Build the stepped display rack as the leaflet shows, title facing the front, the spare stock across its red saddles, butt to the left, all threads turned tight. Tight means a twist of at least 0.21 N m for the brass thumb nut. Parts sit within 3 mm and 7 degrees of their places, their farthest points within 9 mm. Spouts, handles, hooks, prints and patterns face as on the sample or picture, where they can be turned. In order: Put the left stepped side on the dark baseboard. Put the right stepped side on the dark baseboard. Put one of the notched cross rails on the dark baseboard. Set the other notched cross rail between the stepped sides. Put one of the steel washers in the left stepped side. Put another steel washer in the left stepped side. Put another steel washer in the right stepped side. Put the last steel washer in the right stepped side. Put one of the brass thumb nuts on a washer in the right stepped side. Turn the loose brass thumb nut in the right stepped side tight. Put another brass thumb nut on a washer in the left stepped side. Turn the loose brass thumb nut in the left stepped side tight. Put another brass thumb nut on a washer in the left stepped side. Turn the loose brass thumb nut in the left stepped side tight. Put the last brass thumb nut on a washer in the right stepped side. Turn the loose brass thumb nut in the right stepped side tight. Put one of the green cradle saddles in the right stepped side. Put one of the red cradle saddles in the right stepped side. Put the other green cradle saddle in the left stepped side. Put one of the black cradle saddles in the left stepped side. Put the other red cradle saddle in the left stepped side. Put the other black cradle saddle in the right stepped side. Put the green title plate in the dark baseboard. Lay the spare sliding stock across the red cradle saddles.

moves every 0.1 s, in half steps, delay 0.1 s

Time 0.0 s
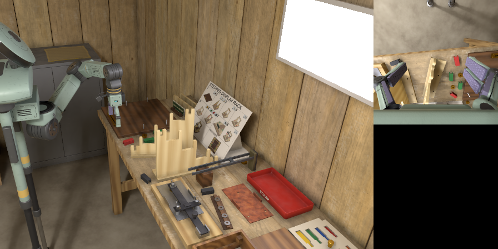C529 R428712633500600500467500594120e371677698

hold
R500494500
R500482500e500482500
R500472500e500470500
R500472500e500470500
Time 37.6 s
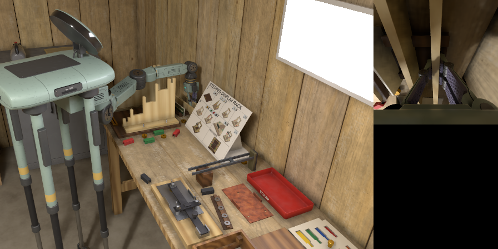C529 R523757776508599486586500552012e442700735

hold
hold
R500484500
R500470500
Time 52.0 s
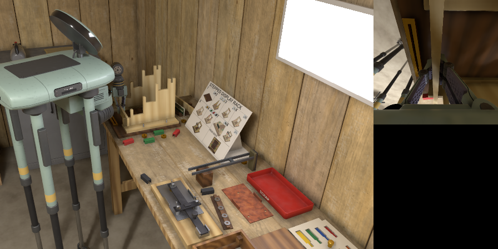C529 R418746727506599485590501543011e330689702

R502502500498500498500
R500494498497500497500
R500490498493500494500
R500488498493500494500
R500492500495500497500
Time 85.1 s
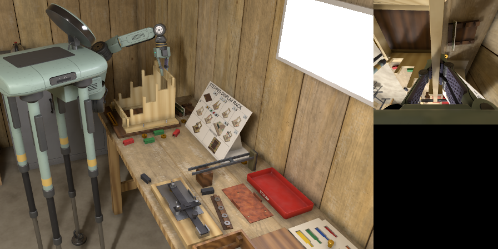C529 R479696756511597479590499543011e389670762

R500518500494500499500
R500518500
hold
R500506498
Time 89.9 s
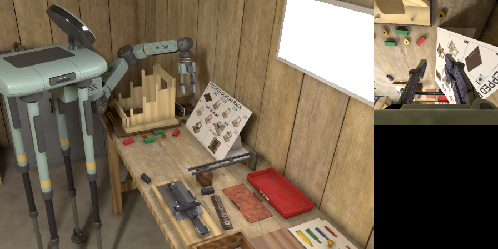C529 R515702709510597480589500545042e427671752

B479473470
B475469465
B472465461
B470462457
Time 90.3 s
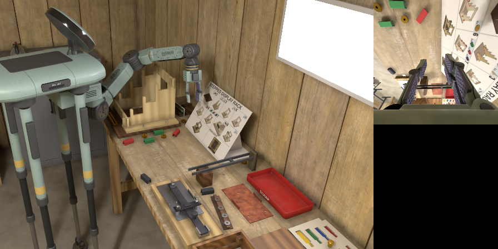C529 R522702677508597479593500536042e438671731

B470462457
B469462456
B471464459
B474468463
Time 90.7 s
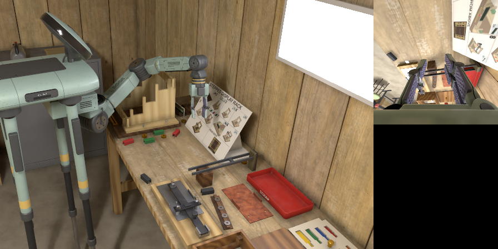C529 R527702633505597478597500524042e451671698

B477471467
B481476473
B486482480
B491489487
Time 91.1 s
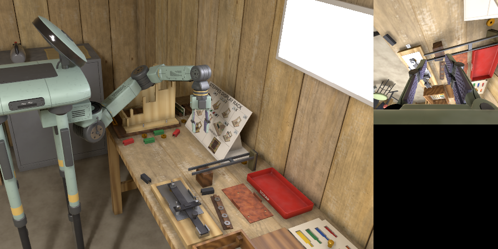C529 R527702602503598478599500515042e458671671

hold
hold
hold
hold
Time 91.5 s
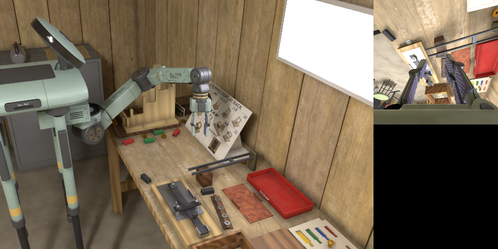C529 R527702597503597478599500513042e459671665

hold
hold
R500500498
R504506489
R509512475
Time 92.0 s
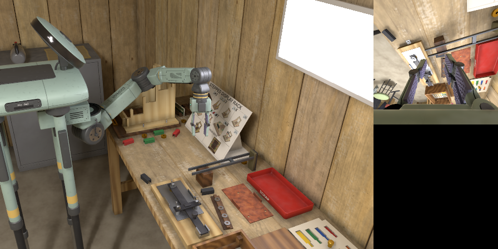C529 R527702597503597478599500513042e459671665

R518522455502498500500
R524532434504498501500e552526456
R528538418504498501500e561532445
R529542414504498501500e552520439
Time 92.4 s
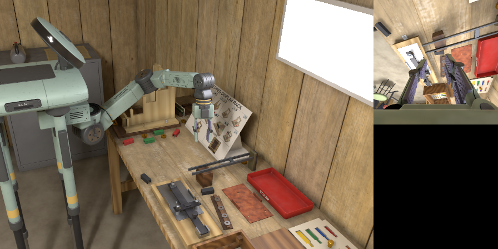C529 R530706588503598479599500514042e465673659

R527540414504498499500e545510434
R527542410502498498500
R529542412502498498500
R529544412
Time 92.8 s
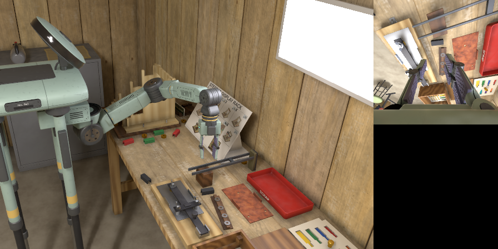C529 R536715569502598482599501515042e476677645

R529542410500498498500
R529544412
R531544413502498498500
R531544414
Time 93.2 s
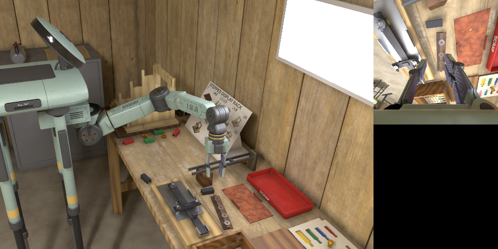C529 R543725550502599483599500516042e484681628

R531544413502498498500
R531544414
R529544420502498500500
R527542430
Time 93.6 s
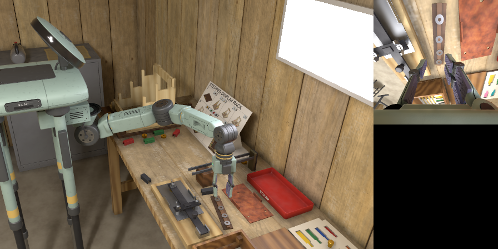C529 R549734531502599485598500518042e488687606

R519534451500498498500
R512522472
R506508489
hold
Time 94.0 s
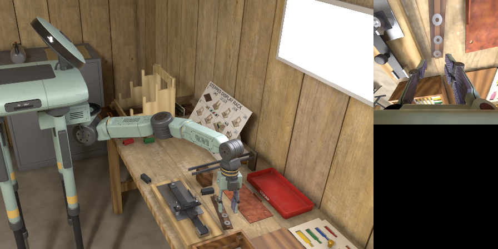C529 R553742520502599486598500519042e487693590

R502500500
hold
hold
R500512500
R502526500500500500490
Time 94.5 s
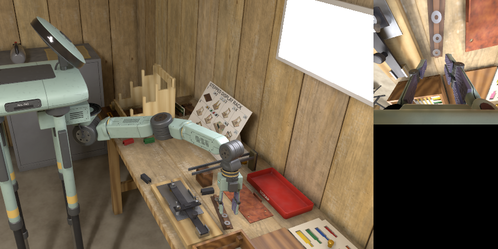C529 R554742519503599486598500519042e487693589

R502544500
R502556500
R502550500
R500538500
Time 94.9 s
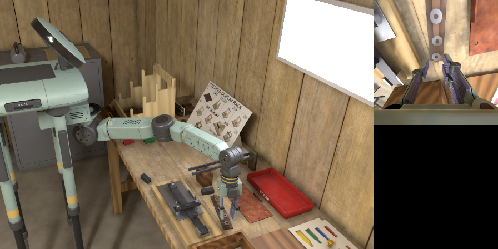C529 R554750519503599486598500519032e488697591

R500522500
R500516500
R500510500
hold
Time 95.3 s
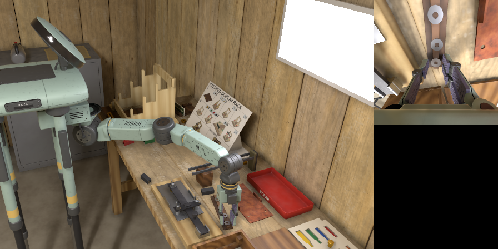C529 R554757519503599486598500519032e489700591

hold
R500500500500500500484
hold
hold
hold
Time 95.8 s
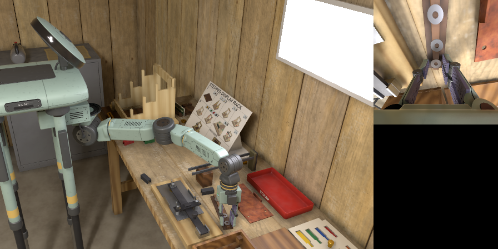C529 R554757519503599486598500519028e489700592

hold
hold
R500498500500500500492
hold
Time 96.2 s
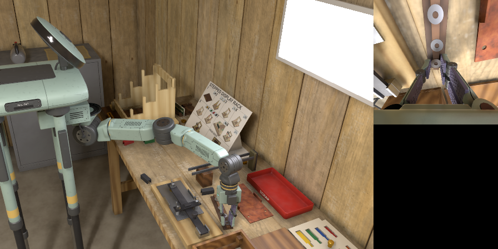C529 R554757519503599486598500519021e489700591

R500500500
hold
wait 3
R500486500
R500472500
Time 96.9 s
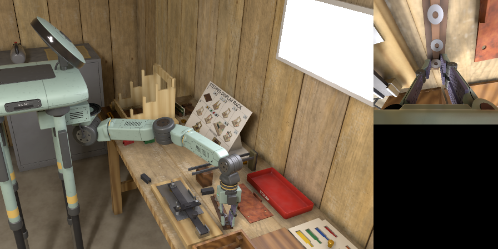C529 R554757519503599486598500519021e489700591

R500466500
R502462502500498500500
R506442509500494500500
R508422518500490500500
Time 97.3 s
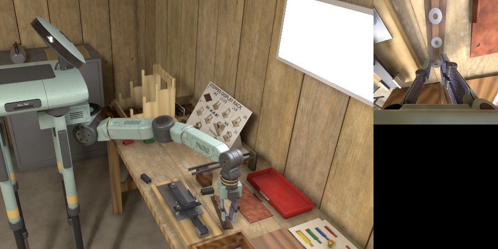C529 R554750520503599486598500519021e488697591

R510414537500488500500
R512418560502488500500
R505438583500492500500
R495454599500494500500
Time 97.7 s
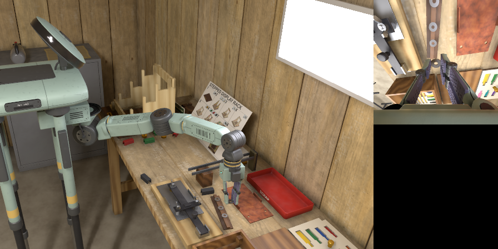C529 R556733527504599487596500527021e487688594

R482472603500496502500
R472480602500496502500
R464486603
R456492601500498502500e476490613
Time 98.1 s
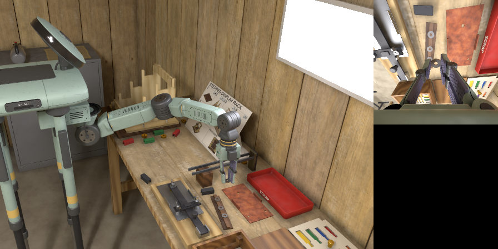C529 R553725549505599487595499531021e485681618

R452494598502498502500
R449496597502498502500
R445496595500498502500
R443496594500498502500
